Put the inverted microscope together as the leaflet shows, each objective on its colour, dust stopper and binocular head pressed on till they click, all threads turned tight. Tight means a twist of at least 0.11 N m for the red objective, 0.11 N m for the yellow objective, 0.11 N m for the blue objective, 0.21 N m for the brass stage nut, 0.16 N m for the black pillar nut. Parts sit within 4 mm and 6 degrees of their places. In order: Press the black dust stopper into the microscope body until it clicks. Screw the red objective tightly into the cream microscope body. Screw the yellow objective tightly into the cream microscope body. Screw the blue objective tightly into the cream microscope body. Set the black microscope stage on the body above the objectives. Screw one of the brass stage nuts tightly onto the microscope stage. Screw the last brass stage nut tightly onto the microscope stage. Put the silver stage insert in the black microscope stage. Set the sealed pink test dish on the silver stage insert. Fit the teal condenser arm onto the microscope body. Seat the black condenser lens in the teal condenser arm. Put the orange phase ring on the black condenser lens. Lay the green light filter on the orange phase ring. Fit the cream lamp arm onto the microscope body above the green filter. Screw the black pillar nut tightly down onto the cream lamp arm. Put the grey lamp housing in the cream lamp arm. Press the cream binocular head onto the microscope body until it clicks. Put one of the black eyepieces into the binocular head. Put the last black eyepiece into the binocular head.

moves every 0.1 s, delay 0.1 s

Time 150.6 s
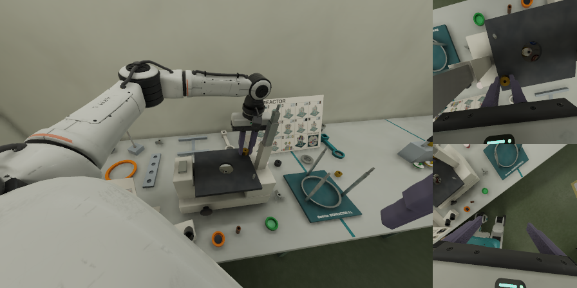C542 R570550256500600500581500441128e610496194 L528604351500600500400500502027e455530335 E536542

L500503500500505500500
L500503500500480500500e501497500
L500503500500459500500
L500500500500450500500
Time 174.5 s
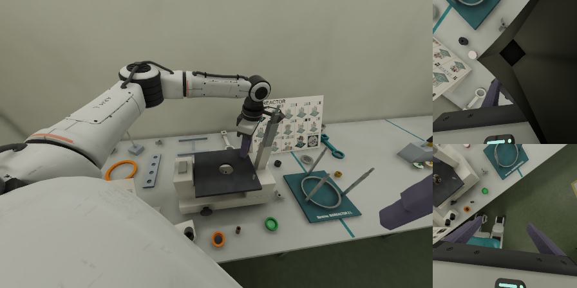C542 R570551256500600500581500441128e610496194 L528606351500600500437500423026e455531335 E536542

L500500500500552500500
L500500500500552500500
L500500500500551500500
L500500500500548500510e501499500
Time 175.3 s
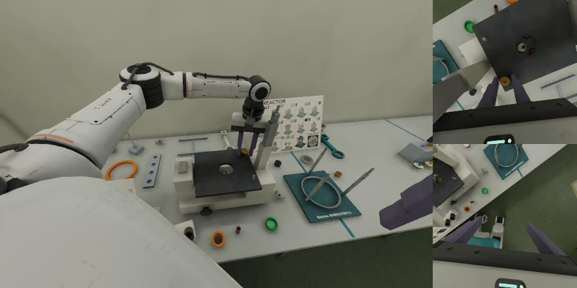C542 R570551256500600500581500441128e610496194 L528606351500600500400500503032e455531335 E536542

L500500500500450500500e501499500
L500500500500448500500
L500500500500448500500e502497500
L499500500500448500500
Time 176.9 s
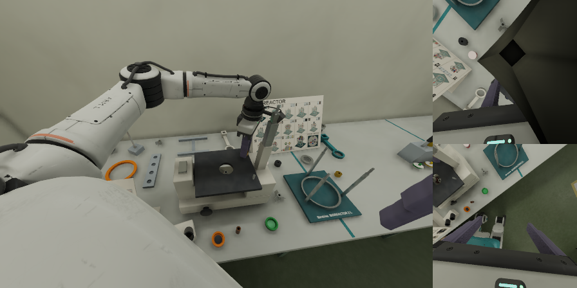C542 R570551256500600500581500441128e610496194 L528606351500600500437499423027e455531335 E536542

L500500500500552500500
L500500500500552500500e500500500
L500500500500552500500
L500500500500548500500
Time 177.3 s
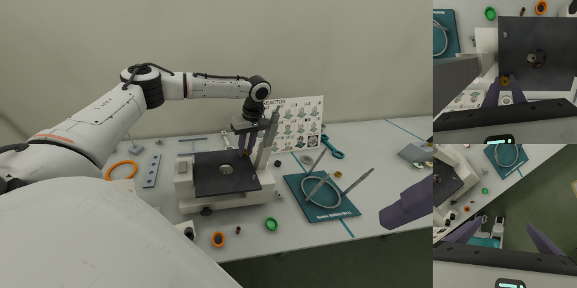C542 R570551256500600500581500441128e610497194 L528606351499600500402499481027e455532335 E536542

L500500500500529500500
L500500500500510500500
hold
hold
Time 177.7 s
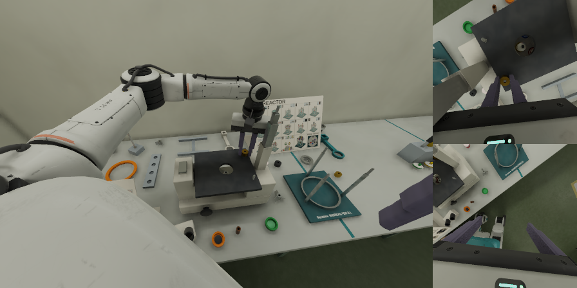C542 R570551256500600500581500441128e610497194 L528606351500600500402499518027e455532335 E536542

L500500500500500500510
L500500500500496500506
L500500500500477500500e501497500
L500500500500458500500
L500500500500450500500e499496499
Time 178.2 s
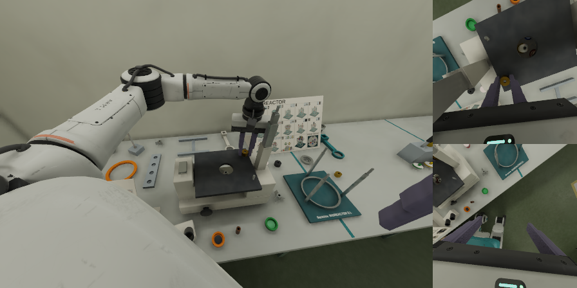C542 R570552256500600500581500441128e610497194 L527607351499600500400499494033e455532335 E536542

L500500500500448500500
L500499500500448500500
L500499500500449500500
L499501500500449500500e499496500
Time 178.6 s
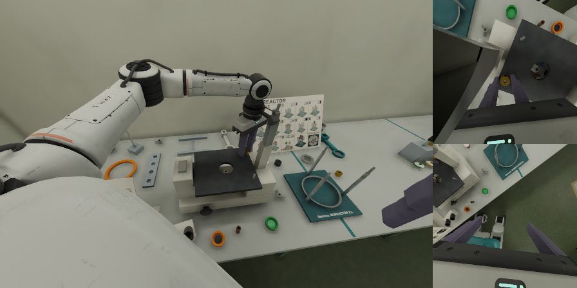C542 R570550256500600500581500441128e610496194 L528604351500600500435500424033e455530335 E536542

L500500500500448500500
L500500500500448500500
L500501500500452500488
L500500500500470500500
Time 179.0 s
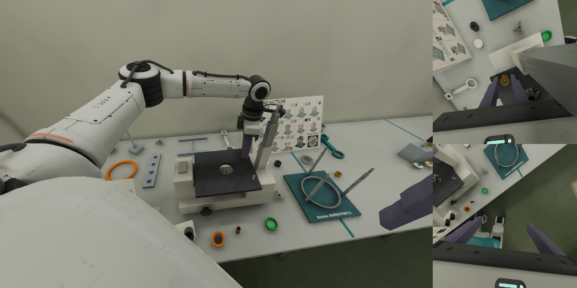C542 R570551256500600500581500441128e610497194 L528606351500600500498500400033e455530335 E536542

L500500500500494500500e502498500
L500500500500521500500
L500500500500542500500
L500500500500551500500e501499500
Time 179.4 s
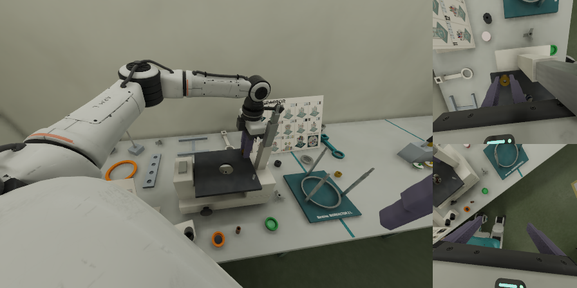C542 R570551256500600500581500441128e610496194 L527606351500600500501500400027e455531335 E536542

L500500500500552500493
L500500500500551500504
L500500500500551500500
L500500500500552500500e501499500
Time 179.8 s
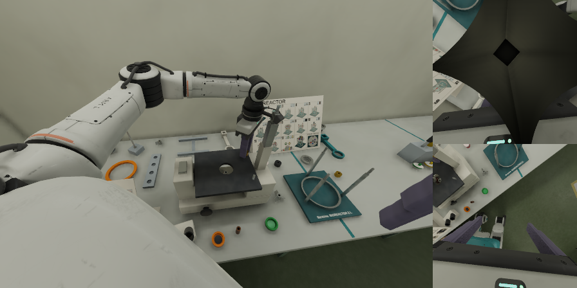C542 R570551256500600500581500441128e610496194 L528606351500600500437500422027e455531335 E536542

L500500500500552500500
L500500500500552500500
L500499500500548500510
L500499500500529500506
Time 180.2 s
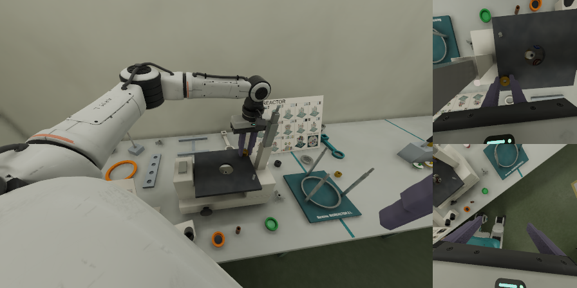C542 R570551256500600500581500441128e610497194 L528606351500600500400500491027e455532335 E536542

L500500500500506500500
L500501500500479500500e501497500
L500501500500458500500
L500500500500450500500
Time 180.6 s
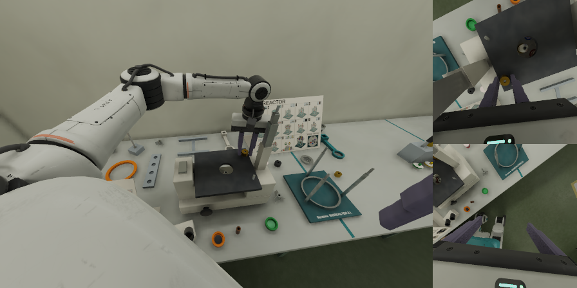C542 R570551256500600500581500441128e610497194 L528606351500600500400500493033e455532335 E536542

L500500500500448500500e501498500
L500499500500448500500
L500500500500449500500
L499501500500449500500e502497500
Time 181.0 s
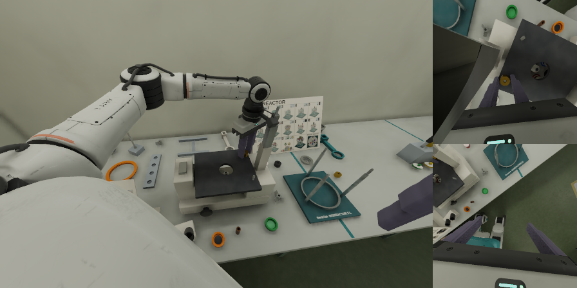C542 R570552256500600500581500441128e611497194 L528606351500600500428500431033e455532335 E536542

L500500500500448500500
L500499499500448500500
L500500500500452500488e502498500
L500500500500471500500
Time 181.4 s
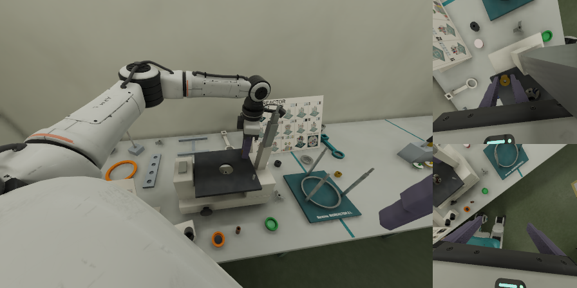C542 R570551256500600500581500441128e610497194 L527606351500600500499500400033e454530335 E536542

L500500500500494500500
L500500500500521500500
L500500500500542500500
L500500500500550500494e501499500
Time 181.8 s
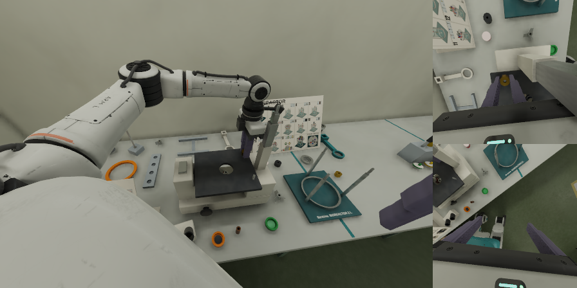C542 R570551256500600500581500441128e610497194 L527606351500600500510500401026e455530335 E536542

L500500500500552500500
L500500500500552500500
L500500500500552500500
L500500500500552500500e501499500
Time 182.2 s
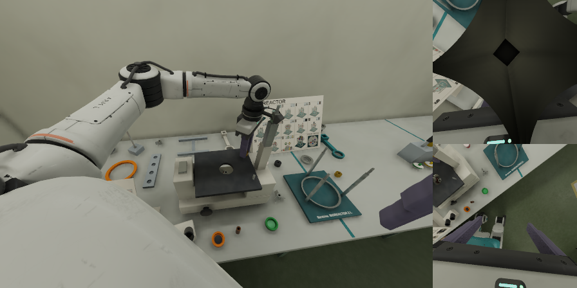C542 R570551256500600500581500441128e610496194 L528606351500600500429500429026e454531335 E536542

L500499500500551500500
L500499500500551500500
L500499500500548500500
L500499500500530500500
